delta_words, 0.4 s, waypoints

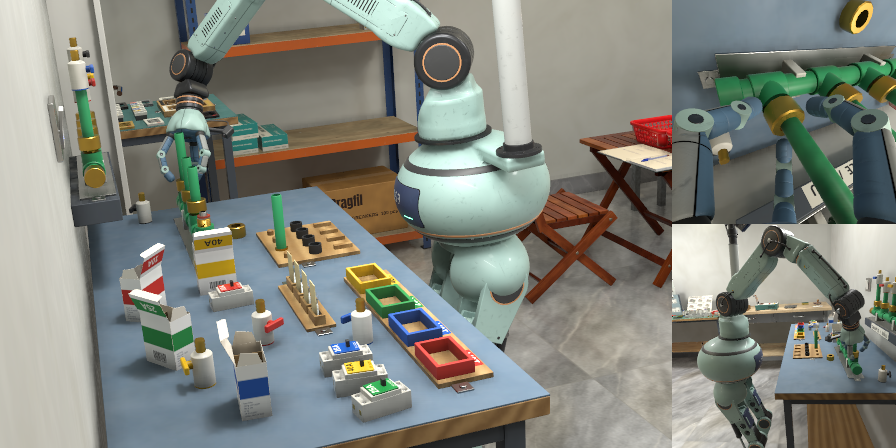R -364 470 1886, -8 86 -50, -13 -51 -85, 48, tips 0 -32 147, 28 16 147, -28 16 146. Base. Camera 574, -2 30 95, 100 8 0

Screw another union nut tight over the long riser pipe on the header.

R left 1 down 6 near 4 tipaway 0 open 1t500500500i501501500m500500500
